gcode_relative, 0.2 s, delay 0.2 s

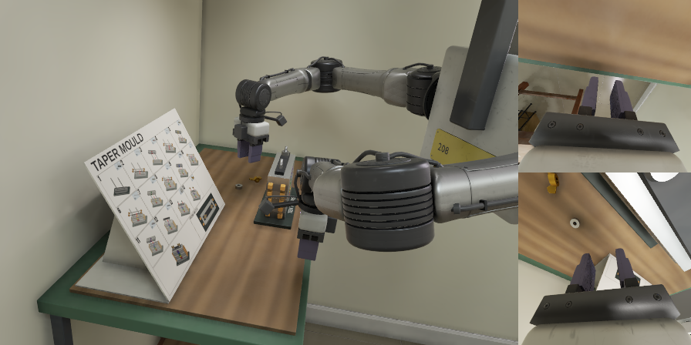R 445 -399 147, 0 0 -100, -52 85 0, 35. L 375 -38 68, 2 -1 -100, -36 -93 0, 23. Base. Camera 658 657 542, -21 -90 -38, -98 19 8

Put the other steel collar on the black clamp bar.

T1 G91 G1 X-0.5 Y-24.8 Z-27.0 A0.1 B-0.2 C6.9 S35.4
